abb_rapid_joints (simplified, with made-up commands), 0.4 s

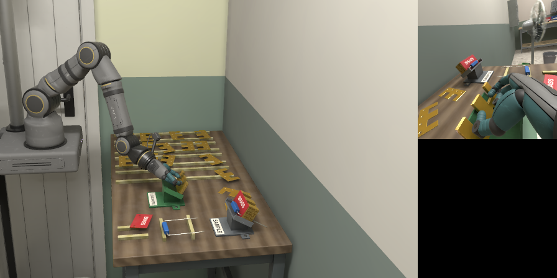R joints 19 43 -15 117 7 -42 78, 513 -288 917, 84 2 -54, 2 -100 -1, 18, tips 13 18 91, 14 61 92, 5 37 62. Torso joints 591. Base. Camera 321 -1751 1626, 17 92 -36, 98 -17 3
MoveAbsJ [19.0,42.5,-14.9,117.5,7.0,-41.8,77.6], v10, fine, tool0;
g_MoveTo 18.3;
Set_thumb [13.4,18.0,91.0];
Set_index [13.7,61.1,92.0];
Set_middle [5.1,36.8,62.3];
Set_torso [591.1];
Set_base [0.0,0.0,0.0];

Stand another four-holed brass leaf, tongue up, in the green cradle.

MoveAbsJ [15.7,36.6,-18.7,124.3,4.9,-44.0,73.7], v80, fine, tool0;
g_MoveTo 18.8;
Set_thumb [13.9,18.4,91.0];
Set_index [13.7,61.2,92.0];
Set_middle [5.2,36.8,62.4];
Set_base [0.1,0.1,0.0];
